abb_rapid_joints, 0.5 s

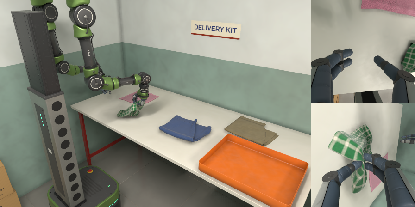R joints 18 -4 92 2 -90 -106, 421 -233 949, 2 67 -74, 3 74 67, 2, tips 0 -10 143, 12 8 146, -12 9 147. L joints 10 -1 81 51 -86 74, 463 174 908, 9 -19 -98, 4 -98 19, 45, tips 0 31 145, 12 -30 146, -12 -30 146. Torso joints 842. Base. Camera -662 -1437 1704, 66 61 -43, 67 -74 -2
T_ROB_R: MoveAbsJ [18.0,-3.8,92.5,2.0,-89.5,-105.9], vmax, fine, tool0;
T_ROB_R: g_MoveTo 1.7;
T_ROB_R: Set_thumb [0.0,-10.4,143.5];
T_ROB_R: Set_index [11.5,7.5,145.8];
T_ROB_R: Set_middle [-11.5,9.2,146.5];
T_ROB_L: MoveAbsJ [10.1,-0.8,80.9,51.3,-86.1,74.3], vmax, fine, tool0;
T_ROB_L: g_MoveTo 44.5;
T_ROB_L: Set_thumb [0.0,31.5,145.1];
T_ROB_L: Set_index [11.5,-30.0,146.5];
T_ROB_L: Set_middle [-11.5,-30.3,146.4];
Set_torso [842.5];
Set_base [0.0,0.0,0.0];

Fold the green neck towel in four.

T_ROB_R: MoveAbsJ [18.9,-3.5,91.3,1.6,-88.5,-106.9], vmax, fine, tool0;
T_ROB_R: g_MoveTo 0.0;
T_ROB_R: Set_thumb [0.0,12.9,130.3];
T_ROB_R: Set_index [11.5,-11.8,135.8];
T_ROB_R: Set_middle [-11.5,-12.2,135.7];
T_ROB_L: g_MoveTo 44.2;
T_ROB_L: Set_thumb [0.0,32.0,145.1];
T_ROB_L: Set_index [11.5,-29.9,146.6];
T_ROB_L: Set_middle [-11.5,-30.7,146.1];
Set_base [-0.2,-0.1,0.0];
